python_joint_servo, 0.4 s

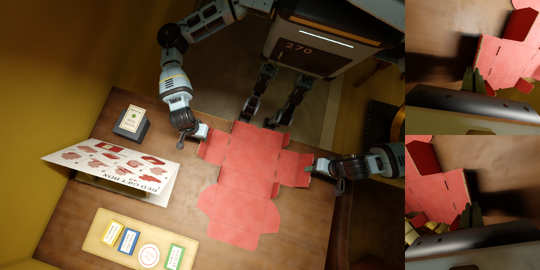R joints 69 53 -61 91 88 -77 25, 485 -278 71, -3 38 -92, 8 -92 -38, 4. L joints 87 50 -89 105 -95 60 -124, 455 174 72, 3 -38 -92, 6 -92 38, 4. Torso joints 475. Base. Camera 753 -184 1074, -27 -10 -96, -35 94 0
right.servo_j([1.199, 0.922, -1.063, 1.591, 1.537, -1.347, 0.444])
right.gripper.move(0.004)
left.servo_j([1.511, 0.871, -1.559, 1.830, -1.650, 1.042, -2.165])
left.gripper.move(0.004)
torso.move(0.475)
base.move(0.000, 0.000, 0.000)

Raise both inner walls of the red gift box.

right.servo_j([1.200, 0.923, -1.064, 1.589, 1.531, -1.351, 0.443])
right.gripper.move(0.000)
left.servo_j([1.511, 0.871, -1.560, 1.829, -1.655, 1.047, -2.160])
left.gripper.move(0.000)
